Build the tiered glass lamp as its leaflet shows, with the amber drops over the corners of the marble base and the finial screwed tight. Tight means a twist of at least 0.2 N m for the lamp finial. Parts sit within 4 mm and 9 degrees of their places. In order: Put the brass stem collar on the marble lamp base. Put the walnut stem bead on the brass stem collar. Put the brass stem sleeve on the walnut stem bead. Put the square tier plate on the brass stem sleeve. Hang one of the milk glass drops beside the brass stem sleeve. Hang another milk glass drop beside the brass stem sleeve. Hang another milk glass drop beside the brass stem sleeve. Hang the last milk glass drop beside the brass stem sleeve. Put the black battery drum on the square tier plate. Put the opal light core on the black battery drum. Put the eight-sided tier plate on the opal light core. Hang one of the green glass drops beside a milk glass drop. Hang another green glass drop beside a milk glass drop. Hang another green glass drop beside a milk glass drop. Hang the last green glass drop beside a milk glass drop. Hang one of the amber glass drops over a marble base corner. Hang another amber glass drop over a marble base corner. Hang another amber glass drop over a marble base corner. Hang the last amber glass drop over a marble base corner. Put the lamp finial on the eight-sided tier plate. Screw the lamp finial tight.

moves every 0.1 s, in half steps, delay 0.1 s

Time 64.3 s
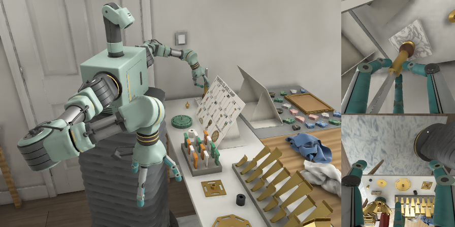C529 R483648414500600500530500595142t500418647i571541647m429541647e416609402 L554703714544590506411544487032t500522644i523488646m477488646e466630686

hold
Li501499500
Lt500501500
hold
Lt500501500
L500500500
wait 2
L482488497
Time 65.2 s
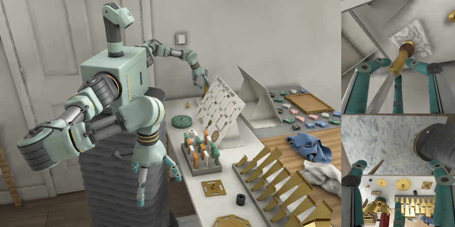C529 R483648414500600500530500595142t500418647i571541647m429541647e416609402 L555703715544590506411544487039t500528646i524486646m476487647e466630686

L464474494
L437454490500506500500
L423440482499512503500e420482500
L425440467500520504500
L438448447500526507500
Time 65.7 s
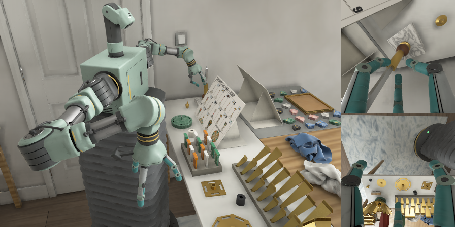C529 R482648414500600500530500595142t500418647i571541647m429541647e416609402 L545695713543590505411544490039t500528646i524486646m476486647e453627686

L460462417501534509500
L475472393499540510500
L489482373500544512500e491474501
L496488366500544512500e507478503
L504492363502544511500e526484505
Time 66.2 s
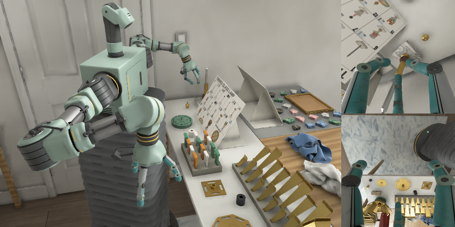C529 R483648414500600500530500595142t500418647i571541647m429541647e416608402 L537688692537593494408538514039t500528646i524486646m476486647e447622686

L508498365502544511500
L511500366502544511500
L512500365502544511500
L514500364504544510500
L513500362506544510500
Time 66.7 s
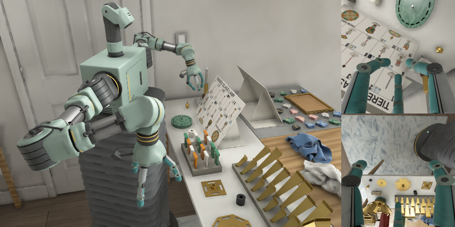C529 R483648414500600500530500595142t500418647i571541647m429541647e416609402 L539687663526595486415530544039t500528646i524486646m476486647e458617687

L513500362506544510500e598496498
L511500363506544510500
L512498365505544508500
L511500363507544507500
L511500363507544507500
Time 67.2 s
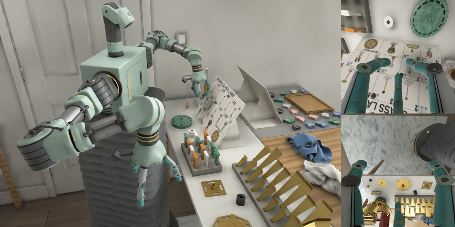C529 R483648414500600500530500595142t500418647i571541647m429541647e416608402 L542687634515598484432521571039t500528646i524486646m476486647e482616685

L513500362509544506500
L511500363509544506500
L511500363508544505500
L510502362509544504500e649494407
L510502362509544504500e647490392
